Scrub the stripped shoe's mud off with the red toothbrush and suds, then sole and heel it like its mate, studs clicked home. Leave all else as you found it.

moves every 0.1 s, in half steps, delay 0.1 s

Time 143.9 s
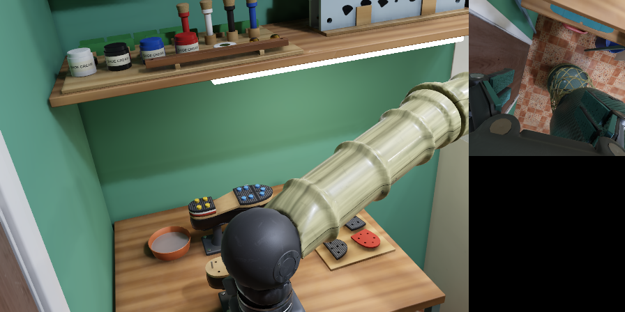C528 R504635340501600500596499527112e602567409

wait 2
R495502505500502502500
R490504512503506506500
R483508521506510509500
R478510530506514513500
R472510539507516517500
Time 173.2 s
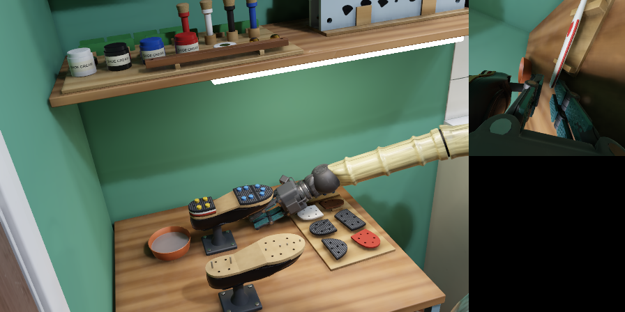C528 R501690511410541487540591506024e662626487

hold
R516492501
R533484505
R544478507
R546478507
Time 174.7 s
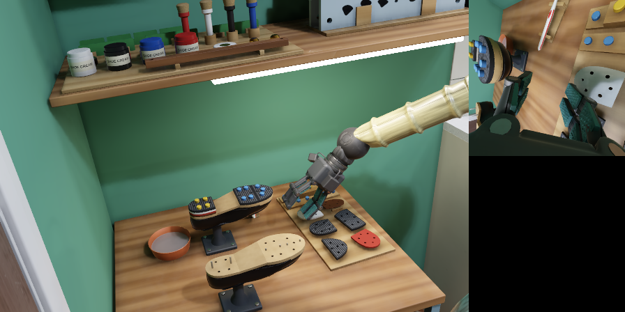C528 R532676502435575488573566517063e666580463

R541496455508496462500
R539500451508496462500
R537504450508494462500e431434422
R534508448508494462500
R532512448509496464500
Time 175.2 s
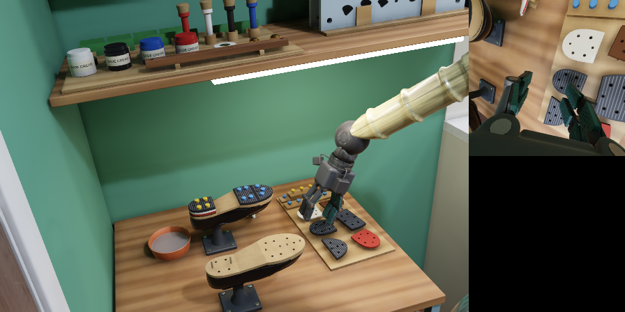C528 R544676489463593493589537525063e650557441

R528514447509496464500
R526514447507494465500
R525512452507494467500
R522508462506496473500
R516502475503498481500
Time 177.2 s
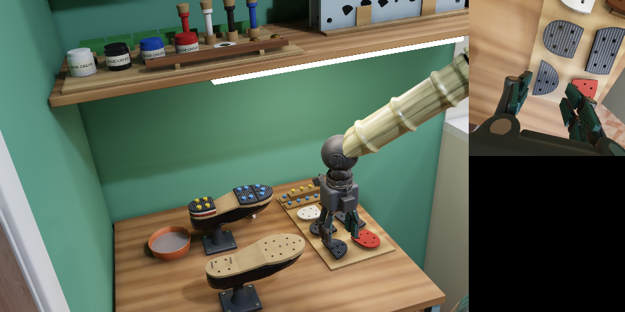C528 R553680474500600500595500530063e644553435

Re550548559
Re548552559
R500500502e546556560
Re544560560
Re539564557
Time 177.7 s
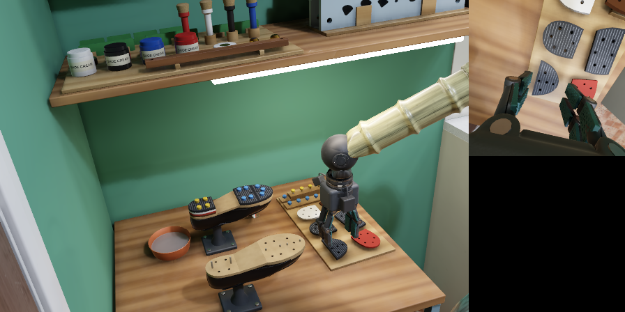C528 R553680474500600500595500531063e660570455

R500502500502500500500e526544538
hold
hold
hold
hold
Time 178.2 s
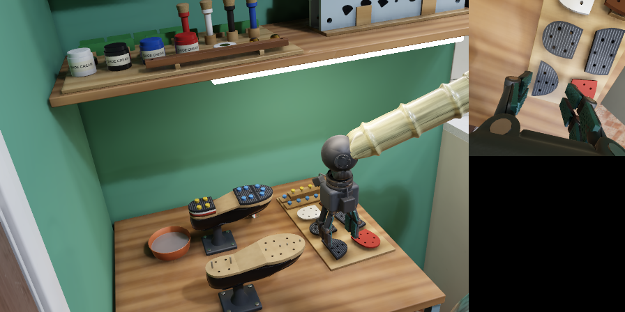C528 R553680474500600500595500531063e663575460

R498516500
R498532500498500500500
R498536500
R498530500
R500522498e493510509
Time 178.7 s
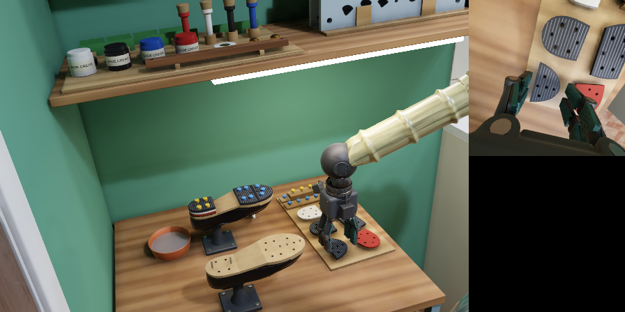C528 R553687474500600499595500531063e661577462

R500514500e499510506
Re500504502
R500500500
R498498498500500500482
hold
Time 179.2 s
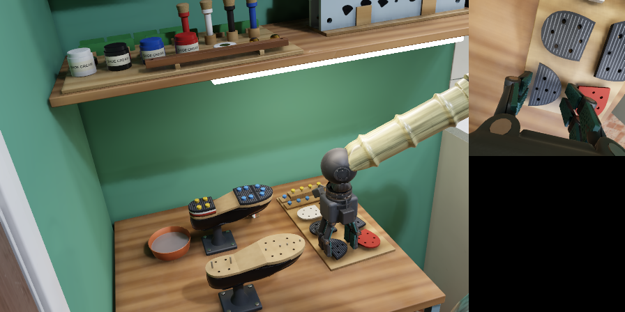C528 R553689474500600499595500531063e661578462

R500500500
hold
hold
hold
R496484499
R491464497
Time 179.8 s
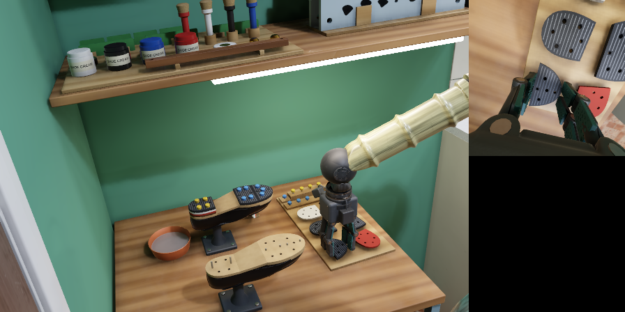C528 R553688474500600499595500531049e661578462

R480444491e496482485
R469432485500502500500e487478482
R461422482e480474479
R458416480500502500500e478472475
R458416476500504500500e476472474
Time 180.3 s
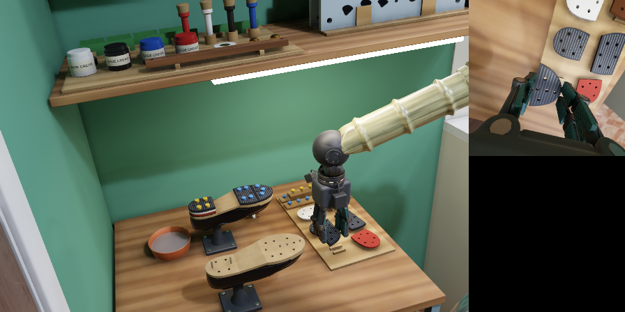C528 R546673471500600499596501530049e659573458

R454418475e470472474
R445428470500502500500e458474476
R436444466500502500500e446478478
R429470463500502500500e435486484
R427494463500502500500e431494489
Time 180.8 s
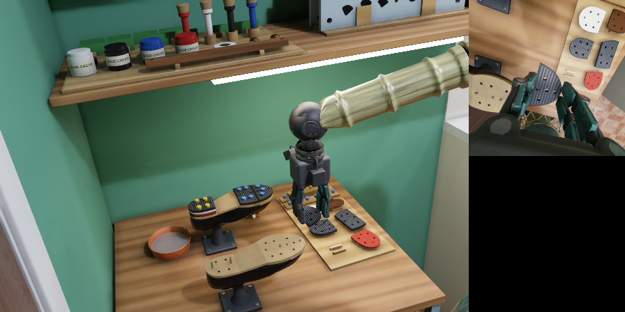C528 R530652462500600500596500527049e645565450

R441510473500502500500e442500495
R459512482e461504498
R480506491
hold
hold
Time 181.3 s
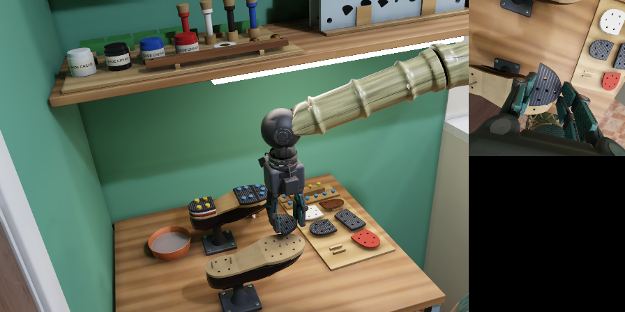C528 R519653457500600500597500526049e635565449

R502500500
R502500498
R505500483
R509500466500502500500
R511502456
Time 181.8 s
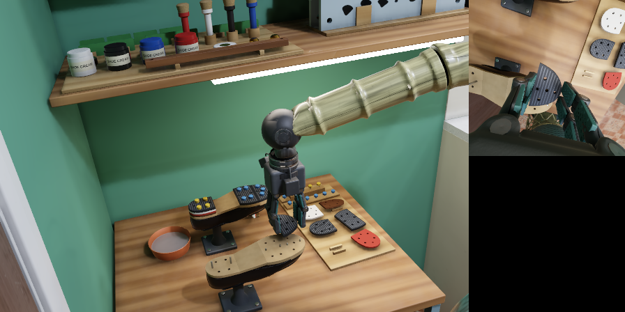C528 R520654454500600500597500526049e636563447

R511506456e507490491
R507510468
R505510483
R501510492
R499510496
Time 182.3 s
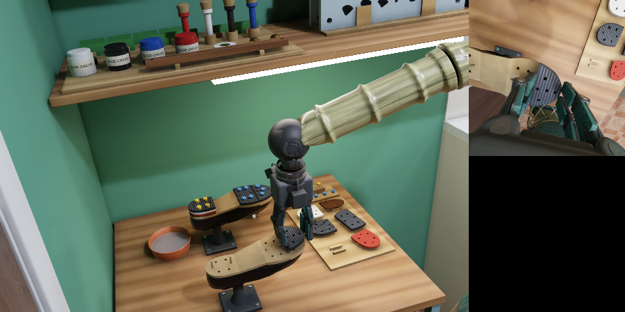C528 R522655446500600500597500525049e637562446

R500508498
R500506498
R500504500
R500504502
R500506502
